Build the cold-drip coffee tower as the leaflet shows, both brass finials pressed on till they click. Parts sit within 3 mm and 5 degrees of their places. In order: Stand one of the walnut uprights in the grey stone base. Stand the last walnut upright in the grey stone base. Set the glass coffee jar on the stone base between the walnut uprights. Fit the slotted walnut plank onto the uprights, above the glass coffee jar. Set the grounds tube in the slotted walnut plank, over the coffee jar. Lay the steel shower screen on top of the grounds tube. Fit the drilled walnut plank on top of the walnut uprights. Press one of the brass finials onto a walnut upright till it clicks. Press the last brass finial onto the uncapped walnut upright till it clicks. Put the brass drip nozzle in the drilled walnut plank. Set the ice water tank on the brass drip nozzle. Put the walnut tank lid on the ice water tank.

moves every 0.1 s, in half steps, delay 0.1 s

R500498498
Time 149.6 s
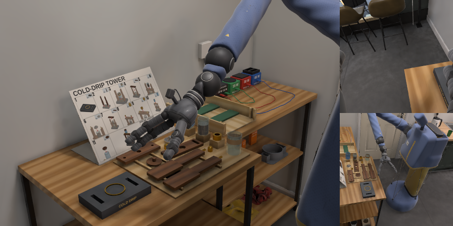C523 R488633496436548440442521579152t500408677i515590678m485590678e594532625

R500496498
R500488496e502494504
R500476496e500480502
R500464496e500468504
R502456496e502462504
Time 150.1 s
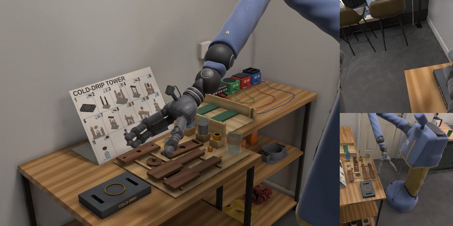C523 R487630496436548440442521579152t500408677i515590678m485590678e594530624

R502448498e506456504
R500442498e508452504
R500446496e506456504
R500452496e504460504
R500460496e502464504
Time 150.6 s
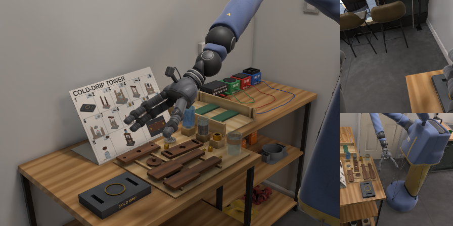C523 R488616496436548440442521579152t500408677i515590678m485590678e595517624

R500462498e500466504
R500456498e502462504
R500452496e504460504
R502456496e502464504
R502458496e502464504
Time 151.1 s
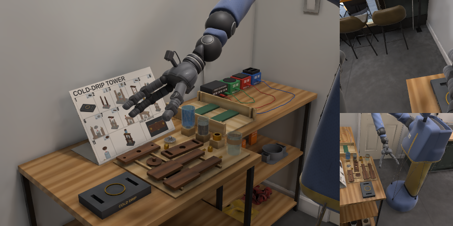C523 R488605496436548440442521579152t500408677i515590678m485590678e595506624

R500458496e502462504
R500458496e502464504
R500458498e502464504
R500460498e502464504
R500460496e502466504
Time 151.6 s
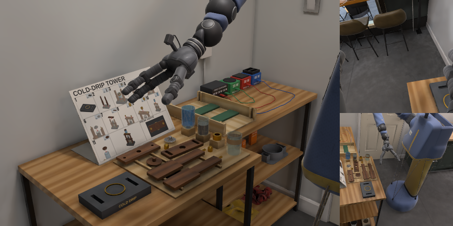C523 R488594497436548440442521579152t500408677i515590678m485590678e595495624

R500460496e502468504
R500458496e502466504
R500464496e500468506
R502474496e496476506
R500484496
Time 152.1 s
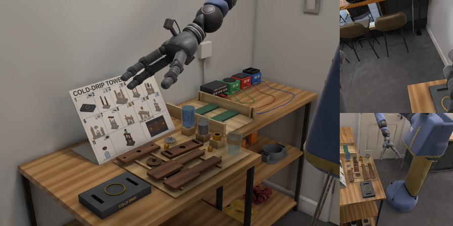C523 R488584496436548440442521579152t500408677i515590678m485590678e594484624

hold
hold
hold
hold
hold
R511506513495506490500t500508500i500492500m500492500
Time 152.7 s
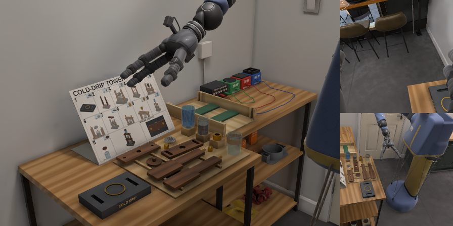C523 R488583496436548440442521579152t500408677i515590678m485590678e594482625

R524518533489514477500t500512500i500488500m500488500
R533534550482522465500t500511500i500489500m500489500e541506526
R537550558478528457500t500509499i500490499m500490499e539510526
R537558558476534453500t500506499i500490499m500490499e533512522
R533558552476536453500t500506500i500489500m500489500e527510519
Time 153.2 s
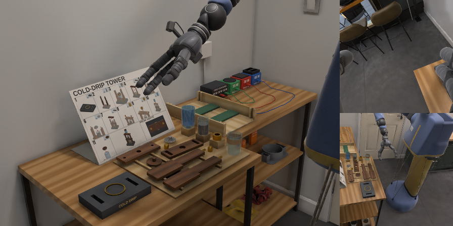C523 R494591507439555443462542582131t500422677i515576679m485576679e601484629

R531556548478538453500t500506500i500488500m500488500e523506513
R530554546480538455500t500507500i500488500m500488500e525528523
R530552546482540455500t500508500i500488500m500488500e528542531
R528552547482542457500t500508500i500488500m500488500
R526552545482544457500t500509500i500488500m500488500
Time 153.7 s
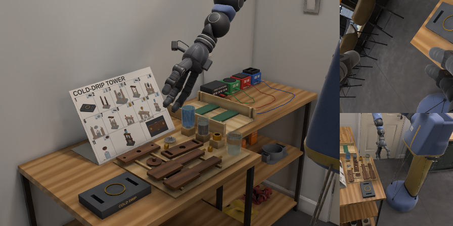C523 R502606521446568450514565575103t500433677i515557678m485557678e608490635

R526550541484544459500t500509500i500488500m500488500
R526550539484544459500t500510500i500488500m500488500
R526552539486546461500t500510500i500489500m500489500e498506502
R526552539488548463500t500510500i500495500m500495500e503528512
R526552539488550463500t500512500i500496500m500496500e507550520
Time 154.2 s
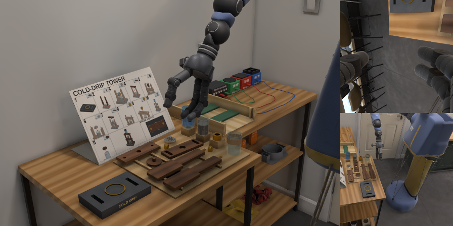C523 R510621534456579459564560547070t500447677i515539678m485539678e609494637

R526552541488552463500t500512500
R526554541490552464500t500502500i500497500m500497500
R526556539492554466500t500508498i500491498m500491498
R524556539494554468500t500503500i500498500m500498500e486518499
R524558539496554468500t500510498i500495499m500495499e484518499
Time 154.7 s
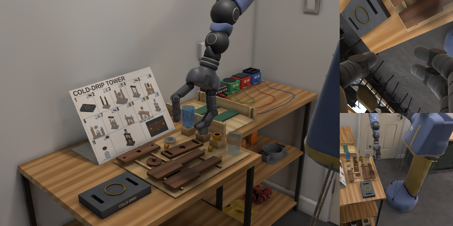C523 R517636546466589468593536502052t500459676i515533678m485533678e609503641

R526562539496556470500t500501501i500504501m500504501e486534503
R528568543496558470500t500499501e499568516
R526572545499558472500t500497501e499574516
R526576541501556474500i500502500m500502500e484562505
R522576533503552478500e478550499
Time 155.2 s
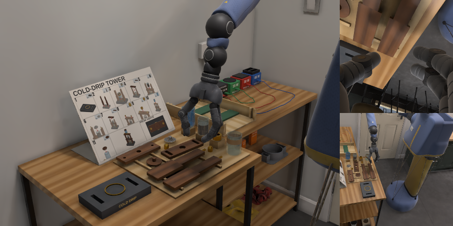C523 R524654558478595479587510453048t500464677i515534678m485534678e607515642

R513562519503538484500e476542495
R508550508503526490500e482536497
R502524502502514496500e492520498
hold
hold
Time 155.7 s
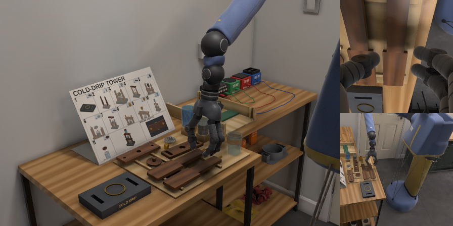C523 R527670564485598486569500427050t500463677i515535678m485535678e602525642

hold
hold
hold
R500496496
hold
R500496496
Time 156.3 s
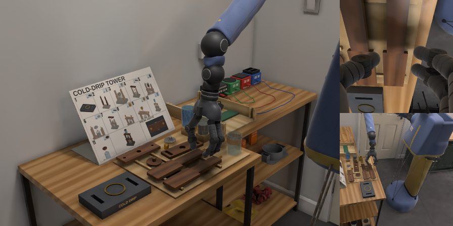C523 R527670564485598486569500427050t500463677i515535678m485535678e602525642

hold
hold
R500516498502498500500
R498534498
R500548498500498500500e500558504
R500552500500498500500e515576511
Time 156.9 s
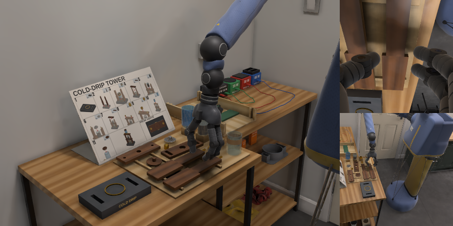C523 R527674564485598486569501428050t500463677i515535678m485535678e601528641

R500552502e512568509
R500548498
R500538496
R500526496
R500512498
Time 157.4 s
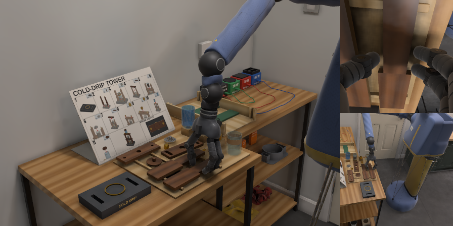C523 R527687564485598486570500429050t500463677i515535678m485535678e601542642

hold
hold
hold
Rt500505500i500495500m500495500
hold
Rt500505500i500495500m500495500
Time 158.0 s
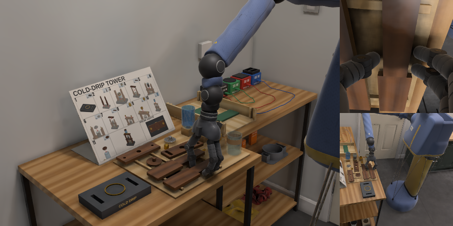C523 R527688564485598486570501429048t500464677i515534678m485534678e601544642

Rt500505500i500495500m500495500
Rt500505500i500495500m500495500
Rt500500499i500501500m500499500
Rt500509497i500494498m500494498
Rt500519494i500486496m500487496
Rt500526491i500480494m500481494
Rt500524491
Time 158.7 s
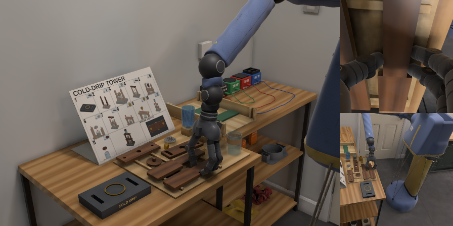C523 R527688564485598486570501429035t500471676i515529678m485528678e601544642

R500488498t500524491i500480494m500480494
R500470498500504500500
R496454492494514502500
R487442487486530503500
R477440479480544503500e541494518
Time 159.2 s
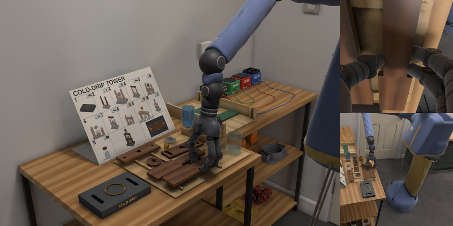C523 R526683564484598485567500426034t500472676i515528678m485528678e604542643

R469444474476550503500e539502516
R464450468474552503500e539514516
R464456468472552501500e539526514
R462460468470550502500e535530510
R464464470468550500500e537536510
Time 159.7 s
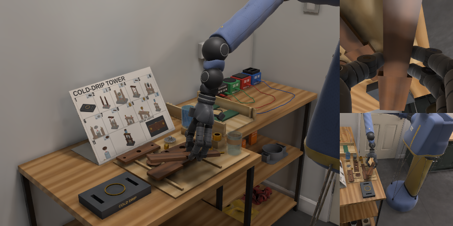C523 R518670557473593474528482406034t500472676i515528678m485528678e612543647

R464466470468548500500e535534510
R464468470466548498500
R464470468464548496500
R464470470464546496500
R464472470464544494500
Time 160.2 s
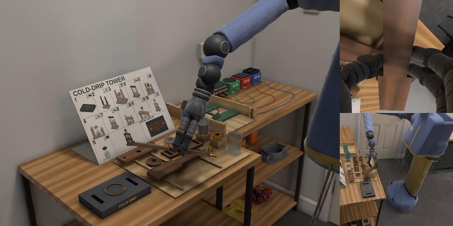C523 R508661549461584462484454413034t500472676i515528678m485528678e619552648

R464474470462542494500e524544501
R464474470460542492500e522544499
R464476470459540490500e518548497
R464476470457540490500e518552495
R462476470457538490500
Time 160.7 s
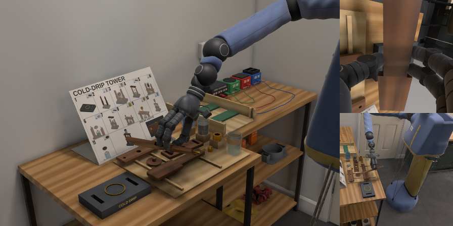C523 R498654541451573452450431447034t500472676i515528678m485528678e623563648

R462478470455536488500
R462480470455534486500
R462480470455534486500
R460480468453532486500e505554486
R458480468453530484500e499554482
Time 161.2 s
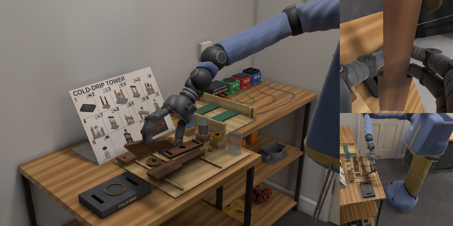C523 R488648533442558443431428497034t500472676i515528678m485528678e624577645

R456480470453528484500e501560480
R454484468451526482500e497564476
R454486468451524482500e493566472
R450484467449524481500e488566469
R446486467449522481500e484568463
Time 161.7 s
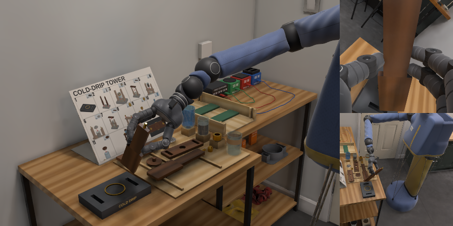C523 R476643525435542436425450543034t500472676i515528678m485528678e622592639

R442490469451518482500e482568459
R440500471453516482500e478570455
R447506479457514482500e480562457
R459510486467510488500e486548465
R474510495480506493500
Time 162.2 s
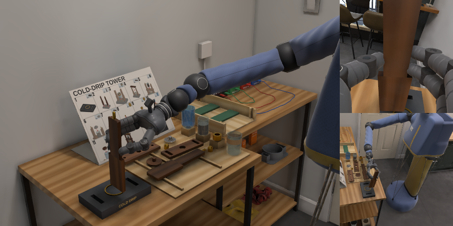C523 R460642518431525432428490569034t500472676i515528678m485528678e616609628

hold
hold
hold
R500498496
hold
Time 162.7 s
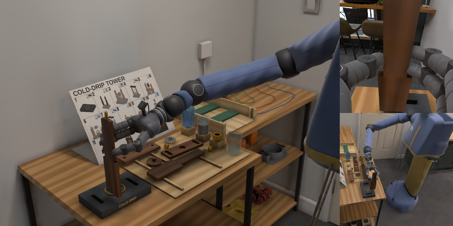C523 R457643518430521431430499571034t500472676i515528678m485528678e615613625

R496498496
R482502499500502500500
R466506502
R450508503
R442510505
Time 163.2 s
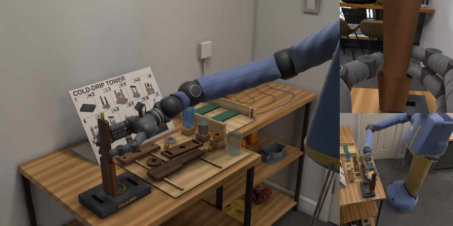C523 R453644518430521432430499572034t500472676i515528678m485528678e612614624

R452516502502502500500
R472518501e477500489
R490510499
R498500500
hold
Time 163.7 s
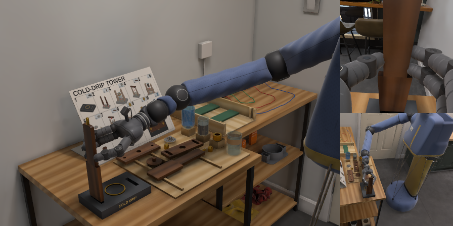C523 R443648519429521432431499572034t500472676i515528678m485528678e605614620

hold
R500502496
R500504496
R500506496
R500508498
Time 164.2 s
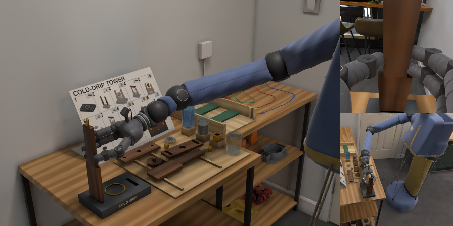C523 R443649519429521433431499572034t500472676i515528678m485528678e605614620

R502516498
R502524498
R500526498
R500520498
R500512496
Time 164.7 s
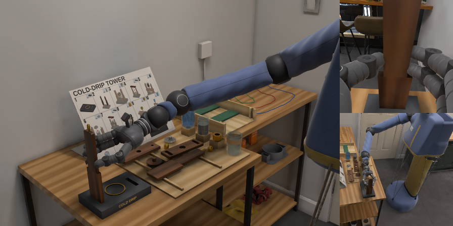C523 R443654519429521433431499572034t500472676i515528678m485528678e605617618

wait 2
R500502498t500518494i500485496m500485495
R500500498t500506499i500495499m500495499
Rt500499500i500501500m500501500
Rt500498500i500502500m500502500
Rt500497500i500503500m500503500
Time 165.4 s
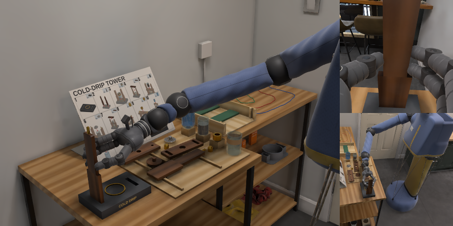C523 R443655519429521433431499572036t500470677i515529678m485529678e605617618

Rt500497500i500504500m500504500
Rt500494500i500505500m500506500
R502496498i500504500
R512496507e509492510
R523494517502498502500
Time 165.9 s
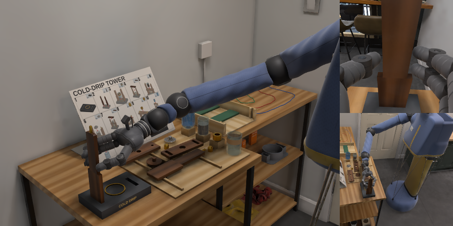C523 R443655519429521433431499572049t500464677i515535678m485535678e605617618

R531492526510496505500
R534490530522494509500
R540490536537490514500
R546492538547486520500e519428553
R548496540553482521500e517420553
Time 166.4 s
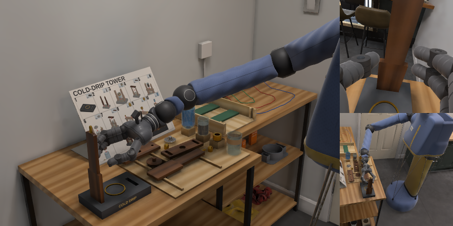C523 R451654527430527433429483568051t500462677i515536678m485536678e611610626

R548496538553478521500e512418547
R546496538553476519500e510418544
R544498536553476519500e508420538
R542498534553474517500
R540498532551472517500
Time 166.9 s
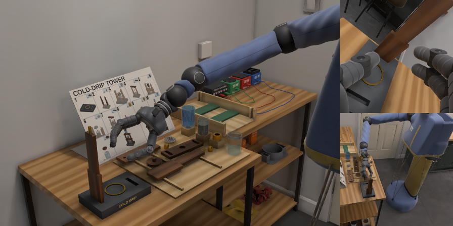C523 R464654538435544438427442535051t500462677i515536678m485536678e616589638

R540500530551468517500
R540502530549468516500e495424520
R538500532549466514500
R538500530549464514500
R537502526547462512500
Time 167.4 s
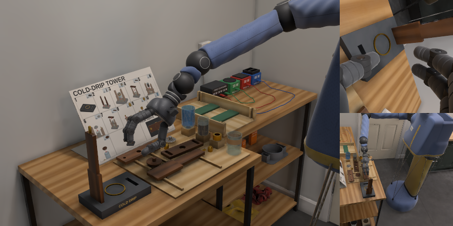C523 R475655548442561446436425484051t500462677i515536678m485536678e616569645

R537502528547460512500
R535504528545458512500e484428505
R537504528545458510500
R537504528542456508500
R537506528540456508500
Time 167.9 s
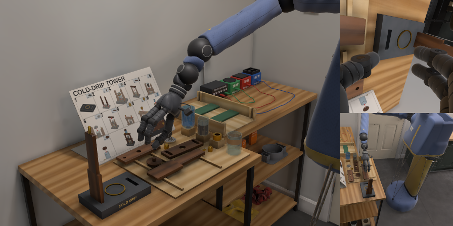C523 R485657556452575455461435434051t500462677i515536678m485536678e614551647

R538508530540454506500
R538508530538452504500e480440495
R538508530536452504500e475438489
R540512530536450502500e473444487
R539514528534450500500e477452489
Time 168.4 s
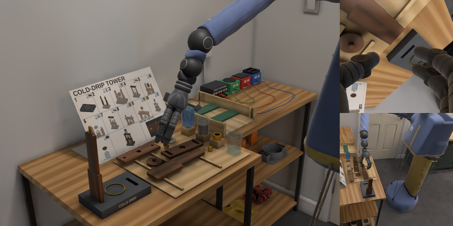C523 R496660566463586465500463407051t500462677i515536678m485536678e610535646

R540514530534448500500e473454485
R542522532532448498500e473464485
R540526530530448496500e484496493
R537534528528448497500e486510495
R533540526526450495500e480518493
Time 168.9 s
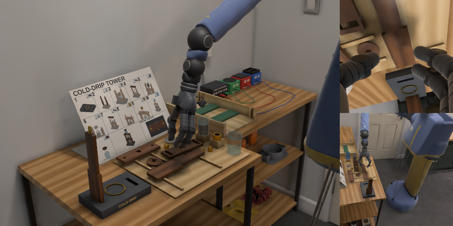C523 R507666575476595478545491411051t500462677i515536678m485536678e605526643

R521538517520462495500e482532495
R510532503512476495500e486532497
R504520498506488498500
hold
hold
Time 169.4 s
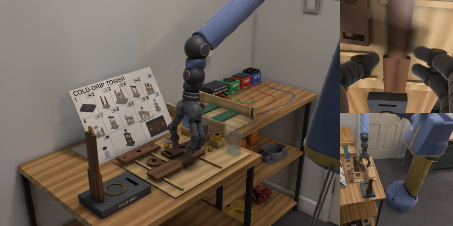C523 R512676579484598486570501428051t500462677i515536678m485536678e601531642

hold
R504516496
R504534494
R504546494
R502546496
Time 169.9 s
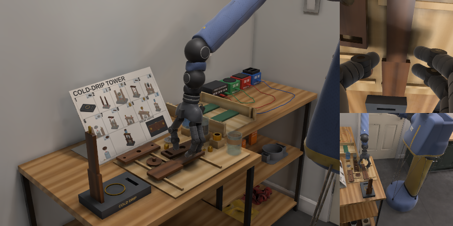C523 R512679579485598486570501428051t500462677i515536678m485536678e600534641

R502538496
R500524498e492516496
R498510498e492506496
Re496504498
hold
